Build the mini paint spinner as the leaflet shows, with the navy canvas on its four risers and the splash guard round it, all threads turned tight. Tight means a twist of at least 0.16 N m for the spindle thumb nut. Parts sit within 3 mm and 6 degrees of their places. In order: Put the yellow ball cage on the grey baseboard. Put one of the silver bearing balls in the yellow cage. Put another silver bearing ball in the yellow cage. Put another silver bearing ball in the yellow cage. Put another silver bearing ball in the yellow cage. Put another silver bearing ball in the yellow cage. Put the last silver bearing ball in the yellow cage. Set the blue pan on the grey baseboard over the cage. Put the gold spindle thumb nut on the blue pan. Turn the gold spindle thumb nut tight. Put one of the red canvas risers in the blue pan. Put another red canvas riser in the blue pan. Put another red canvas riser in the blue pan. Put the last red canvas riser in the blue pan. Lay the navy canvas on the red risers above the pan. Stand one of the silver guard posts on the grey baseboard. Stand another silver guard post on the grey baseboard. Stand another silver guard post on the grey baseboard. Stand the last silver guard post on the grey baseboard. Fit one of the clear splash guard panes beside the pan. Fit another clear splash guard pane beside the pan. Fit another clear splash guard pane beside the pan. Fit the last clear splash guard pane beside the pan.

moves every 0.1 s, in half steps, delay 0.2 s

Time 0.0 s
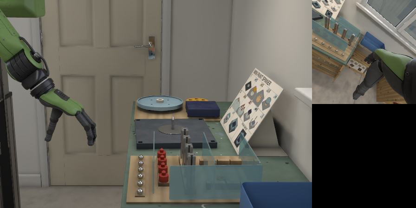C515 R444594521500600500600500494096t515488623i521606624m504606625r487607622e376490535

hold
Rt500499499i500502499
Rt500492497i500509496m500505498r500503499
Rt498485492i500516491m500514492r500510495
Rt499480487i500521486m500516489r500514491
Rt499483487i500518485m500515488r500520485
Rm500512490r500514488
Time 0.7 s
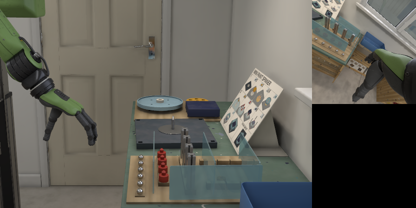C515 R444594521500600500600500494096t515481620i521612622m504612623r487610620e376490535

Rt501496495
Rr500503497
Rt501501500i500500501m500499501r500500501
R507498507497500497500t500505504i500495504m500495504r500496504
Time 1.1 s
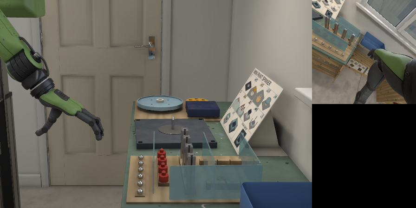C515 R444594521500600500600500494096t514464608i521629608m504628610r487629606e376490535

R517496517495502491500m500495504
R528492534490504485500t500504504i500495504r500496503
R535490554488508481500t500506504i500496502m500498500
R533490567488514481500t500500501i500499501m500499501
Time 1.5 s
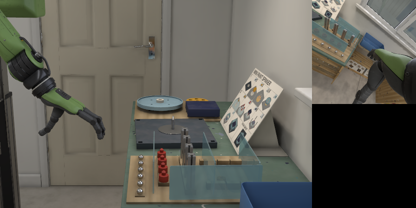C515 R445594522502600499600498494096t515466609i521627609m504627611r487627608e375491535

R524492572491518484500t500505503i500497502m500497502
R514492570492522488500t501516508i500490505m500494503
R509494567494526490500t500501500i500501500m501500500
R508494563498530491500t500494497m500503499
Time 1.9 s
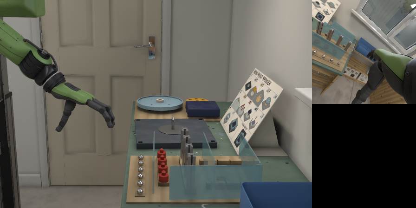C515 R452592533514598490598485487096t515471613i521623612m504624613r487625610e366501537

R509494559500532494500
R515494559500532497500
R523494562504528502500
R530494573507522505500
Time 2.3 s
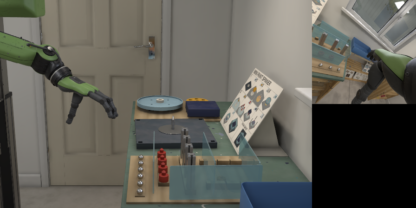C515 R454590547519597483592477468096t515473614i521623613m504624614r487625610e357523546

R533492583508512509500
R536492591509500510500
R534492595509492510500
R530490597509484510500
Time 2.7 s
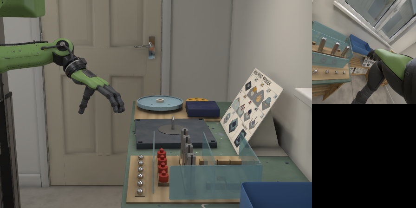C515 R460589564512598485585482450096t515470612i521624612m504624614r487625610e361549566

R527490596508480509500
R525492598509476508500
R525492601508472506500
R523492598507470507500
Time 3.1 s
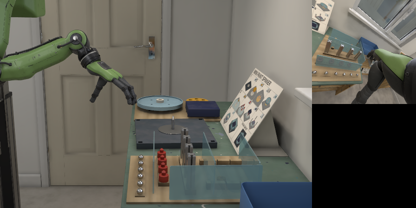C515 R467587585506600492590491458096t515470612i521624612m504624614r487625610e372563587

R517492592507472507500
R513494574505476506500
R508496554503482503500
R504498531503490500500
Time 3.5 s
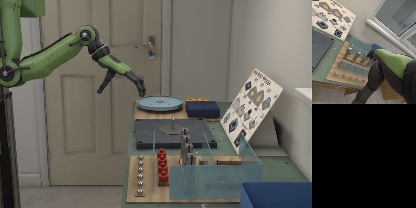C515 R472585605501600498597498478096t515470612i521624612m504624614r487625610e381569607

R501500513501496501500
hold
hold
hold
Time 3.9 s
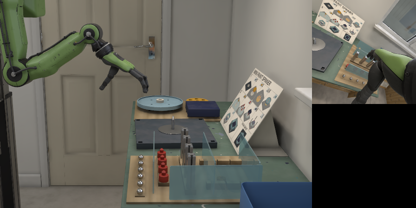C515 R473584613500600500599500486096t515470612i521624612m504624614r487625610e384569614

B500500504
B500500510
B500500518
B500500525
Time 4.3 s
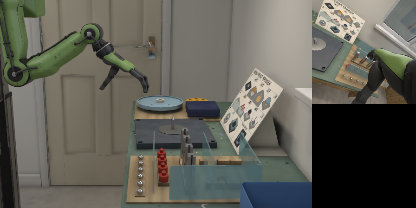C515 R473584614500600500599500487096t515470612i521624612m504624614r487625610e384569615

R501500501 B500500532
B500500538
R500500503 B500500544
B500500549
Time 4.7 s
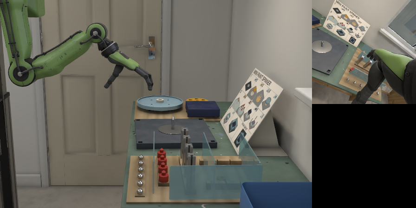C515 R477584623500600500600500495096t515470612i521624612m504624614r487625610e387569616

B500500555
B500500561
B500500565
B500500569
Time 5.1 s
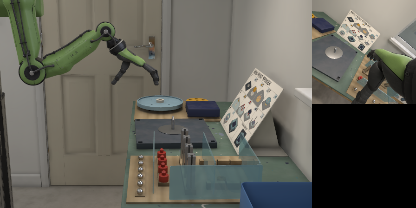C515 R481584642500600500599500511096t515470612i521624612m504624614r487625610e394569621

B500500573
R500498503 B500500576
B500500579
B500500582
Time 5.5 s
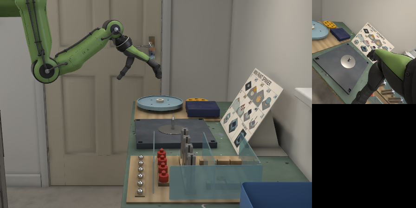C515 R483584668500600500595500532096t515470612i521624612m504624614r487625610e402569629

B500500584
B500500584
B500500585
B500500585
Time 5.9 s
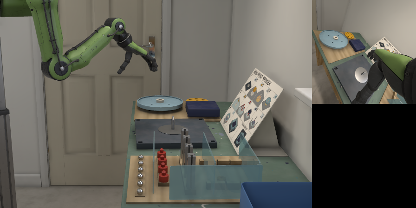C515 R478584698499600500584500554096t515470612i521624612m504624614r487625610e409569640

B500500585
B500500583
R499500501501500499500 B500500582
B500500579
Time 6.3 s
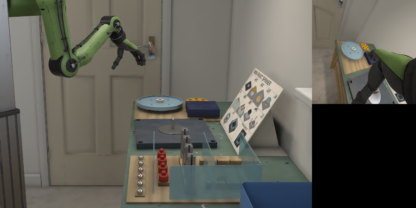C515 R466584727499600500568500574096t515470612i521624612m504624614r487625610e413569653

R499500499500500500500 B500500576
B500500573
R500500500 B500500569
B500500564
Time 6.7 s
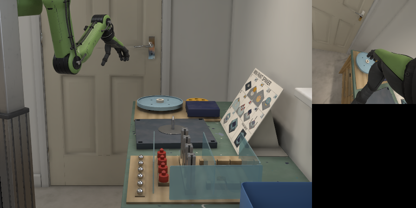C515 R450584748500600500551500586096t515470612i521624612m504624614r487625610e414569666

R500500500 B500500559
B500500554
B500500550
B500500544
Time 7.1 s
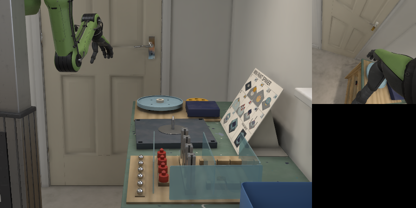C515 R430584765500600500531500595096t515470612i521624612m504624614r487625610e412569676

B500500537
B500500530
R501500499 B500500523
B500500517
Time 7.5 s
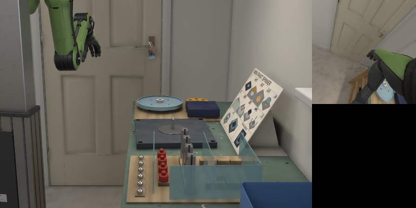C515 R416584773500600500519500598096t515470612i521624612m504624614r487625610e410569683

R501500499 B500500510
R500500500500500500500 B501500503
B506500500
R500500500 B515500499
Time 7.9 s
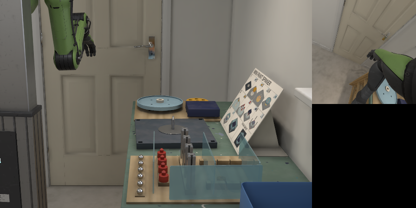C515 R412584775500600500515500599096t515470612i521624612m504624614r487625610e409569686

B525500499
B534500499
B542500500
B549500500
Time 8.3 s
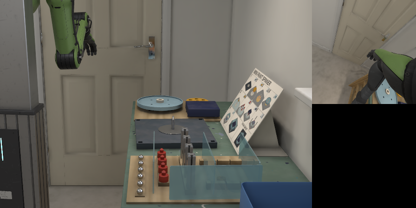C515 R412584782500600500515500599096t515470612i521624612m504624614r487625610e410569692

B556500500
B562500500
B565500500
B568500500
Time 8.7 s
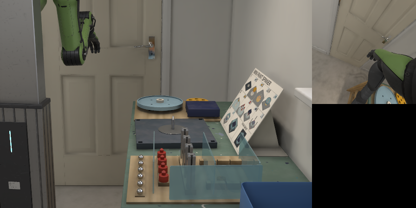C515 R414584801500600500515500599096t515470612i521624612m504624614r487625610e411569712

B570500500
B569500499
B567500499
B565500500
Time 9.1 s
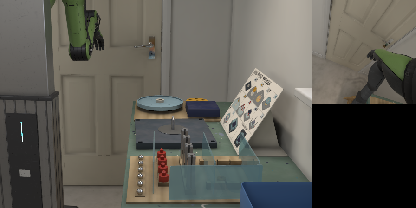C515 R416584831500600500515500599096t515470612i521624612m504624614r487625610e413569741

B561500500
B555500500
B549500500
B542500500
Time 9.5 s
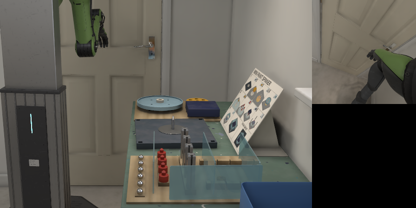C515 R418584859500600500515500599096t515470612i521624612m504624614r487625610e415569770

B533500500
B524500500
B515500500
B506500498
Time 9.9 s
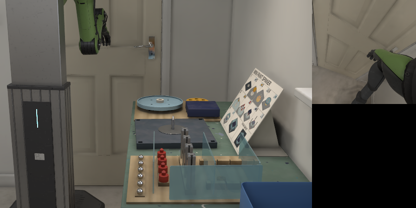C515 R419585879500600500515500599096t515470612i521624612m504624614r487625610e417569788

B500500492
B499500480
B500500467
B500500454
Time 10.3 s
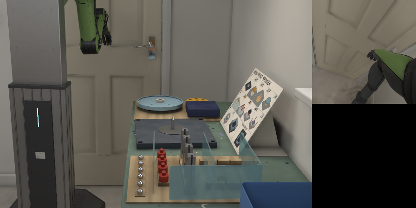C515 R421584880500600500516500599096t515470612i521624612m504624614r487625610e417569791

B500500444
R501500499 B500500436
B500500430
R500498497500502500500 B500500425
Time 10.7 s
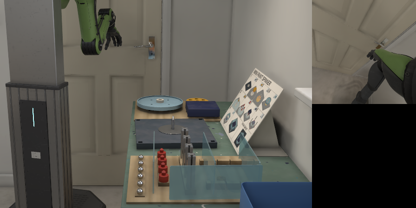C515 R437584871500600500531500595096t515470612i521624612m504624614r487625610e419569785

B500500424
B500500425
R500500500 B500500429
B500500435
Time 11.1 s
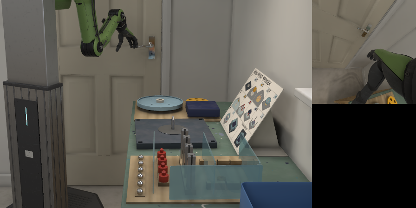C515 R458584853500600500552500586096t515470612i521624612m504624614r487625610e422569773

B500500444
B500500454
B500500465
R500500503 B500500478
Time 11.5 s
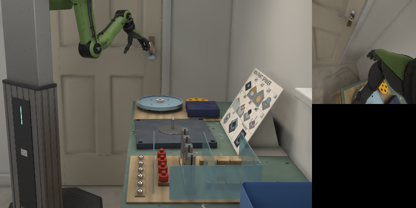C515 R471584836500600500565500576096t515470612i521624612m504624614r487625610e421569762

R500500503500498500500
R500500503
hold
hold
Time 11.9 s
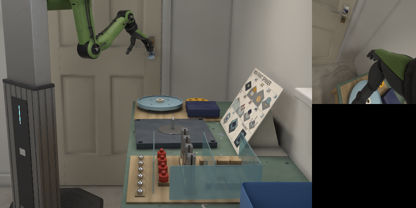C515 R475584829500600500570500571096t515470612i521624612m504624614r487625610e421569758

hold
hold
R500502500
R500510500e500512500
R500524500e500524500
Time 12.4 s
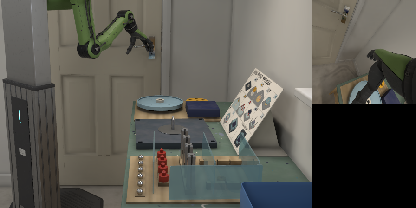C515 R475584829500600500570500571096t515470612i521624612m504624614r487625610e421569759

R500534500e500536500
R500544500e499540499
R500552500e496542496
R500548500e497542497
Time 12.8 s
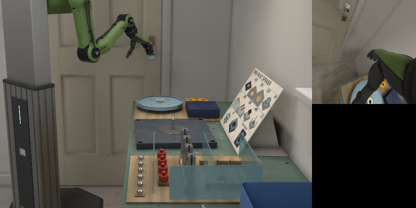C515 R475589829500600500570500571096t515470612i521624612m504624614r487625610e421574759

R500542500e500542500
R500540500e500542500
R500540500e500540500
R500540500e500540500
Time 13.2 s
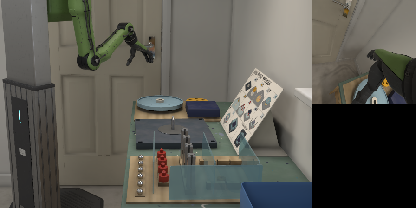C515 R475601829500600500570500571096t515470612i521624612m504624614r487625610e420583758

R500540500e500540500
R500538500e500540500
R500540500e500540500
R500540500e500540500
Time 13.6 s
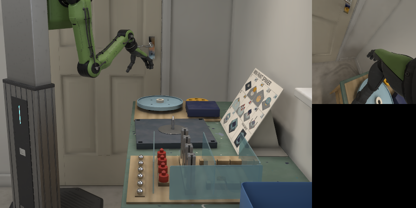C515 R475609829500600500570500571096t515470612i521624612m504624614r487625610e420592758

R500540500e500540500
R500538500e500540500
R500538500e500540500
R500538500e500540500
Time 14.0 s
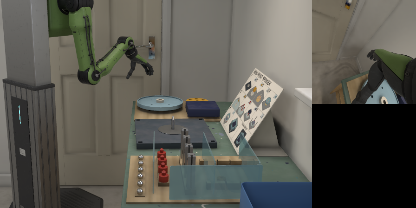C515 R475617829500600500570500571096t515470612i521624612m504624614r487625610e420600758

R500538500e501540501
R500530500e503540503
R500518500e504532504
hold
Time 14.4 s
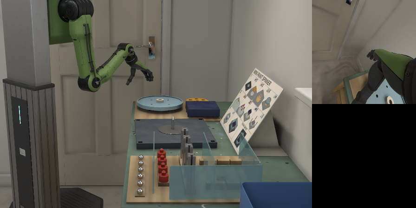C515 R475626829500600500570500571096t515470612i521624612m504624614r487625610e420609758

hold
hold
hold
R503502500500502500500
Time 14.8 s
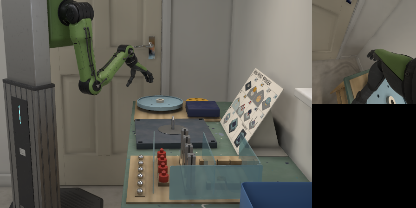C515 R475628829500600500570500571096t515470612i521624612m504624614r487625610e421613759

R516504497500506500500
R536504492500514500500
R562504488500522500500
R580504485500530500500
R590506481500534500500
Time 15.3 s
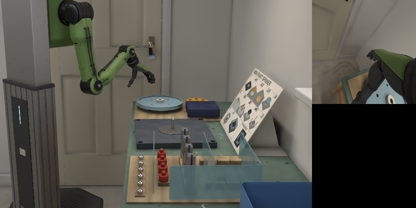C515 R479628828500600500574500568096t515470612i521624612m504624614r487625610e424613758

R596506479500534500500
R600504478499534499500
R603504478499534499500
R603506478500532497500
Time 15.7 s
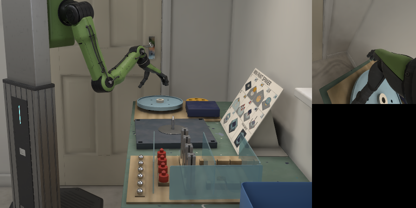C515 R495629825499600500586501551096t515470612i521624612m504624614r487625610e438609756

R602506476500530497500
R602504476499528499500
R600504478499526499500
R600504478500522497500
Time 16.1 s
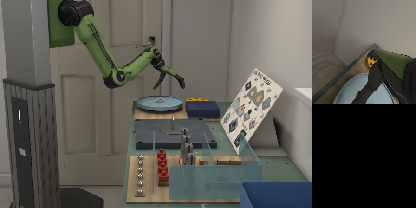C515 R519631820499600500597501526096t515470612i521624612m504624614r487625610e452603757

R599504476500520497500
R593504479499516499500
R586504480499512499500
R565502483500508497500
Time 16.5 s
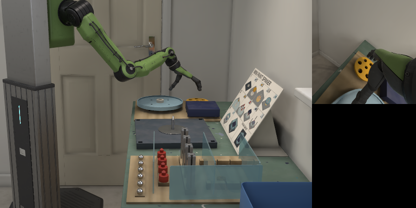C515 R541632816499600500600501509096t515470612i521624612m504624614r487625610e464595762

R542502487500504497500
R519500494
hold
hold
